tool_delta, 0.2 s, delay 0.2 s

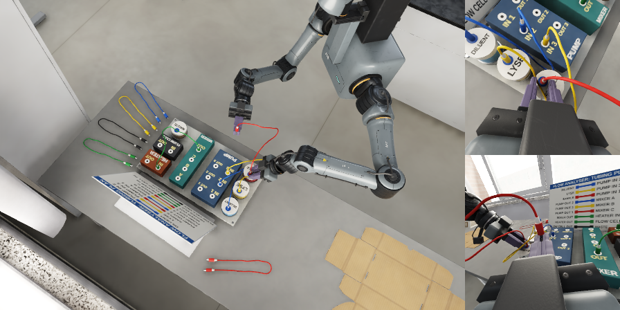R 73 1325 726, -16 0 -99, -99 0 16, 4. L 145 1410 576, -59 80 10, 16 0 99, 24. Base. Camera 2249, 4 91 42, 100 -4 0

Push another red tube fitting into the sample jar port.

R500500500500500500496 L506501470500501500500 B500500500
